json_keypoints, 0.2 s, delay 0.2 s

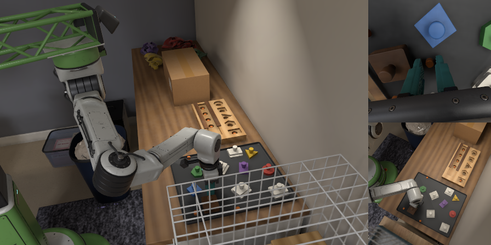R 616 -301 26, 0 0 -100, 39 92 0, 24. Base. Camera 213 -927 852, 38 73 -57, 86 -50 -7
{"arm": {"points": [616.7, -301.2, 146.3, 608.0, -321.3, 26.3, 625.0, -281.1, 26.3]}, "base": [0.0, 0.0, 0.000]}

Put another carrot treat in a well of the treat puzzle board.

{"arm": {"points": [616.8, -301.5, 144.4, 610.6, -316.3, 24.4, 622.9, -287.1, 24.3]}}
